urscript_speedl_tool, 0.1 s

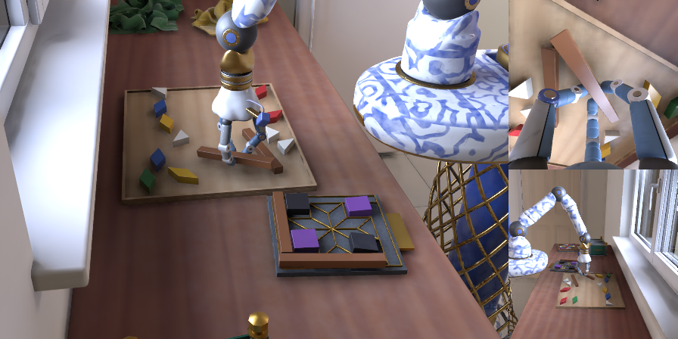R -21 623 1027, 0 100 -1, -100 0 -8, 21, tips 0 -16 145, 20 10 147, -15 7 144. Base. Camera 667, 1 54 84, 100 -3 0

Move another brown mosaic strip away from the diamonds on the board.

speedl(in_tool([-0.004, 0.002, 0.003, 0.00, 0.00, 0.00]), a=5)
rq_move(244)
set_thumb([0.000, 0.000, 0.000])
set_index([0.000, 0.000, 0.000])
set_middle([0.000, 0.000, 0.000])
set_base([0.000, 0.000, 0.00])
